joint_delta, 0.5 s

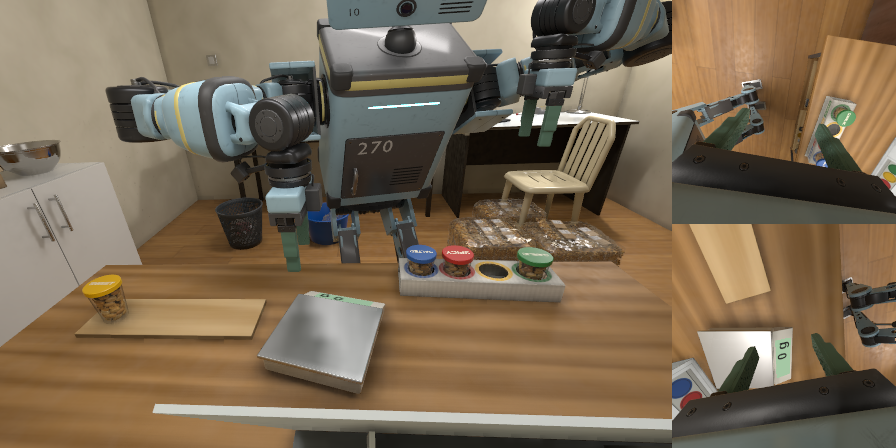R joints 126 61 -96 119 -87 88 -17, 446 -281 108, -1 1 -100, -97 26 1, 74. L joints 151 57 -92 136 -62 94 -30, 333 218 241, 0 -1 -100, 94 -33 0, 92. Torso joints 358. Base. Camera 912 -284 377, -89 13 -44, 17 98 -5

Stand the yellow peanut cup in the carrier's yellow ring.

R486663522450489529281500 L498500498501498499500500 T501 B500500500
